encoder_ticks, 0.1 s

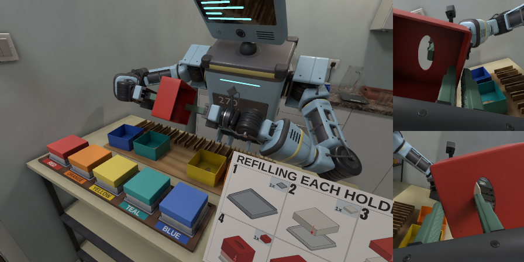R joints 79 67 -53 115 -18 48 -110, 437 -156 1108, 0 100 0, 87 0 50, 47. L joints 80 28 -59 117 100 -26 -60, 418 -92 1096, 0 -100 1, -87 -1 -49, 10. Torso joints 416. Base. Camera 941 194 1339, -79 -38 -49, -46 88 5
2948,2811,1440,3356,1843,2593,801,47,2962,2371,1371,3381,3187,1748,1361,10,416,0,0,2048

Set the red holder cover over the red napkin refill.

2948,2811,1440,3356,1843,2593,800,41,2962,2371,1372,3381,3187,1747,1360,16,416,0,0,2048
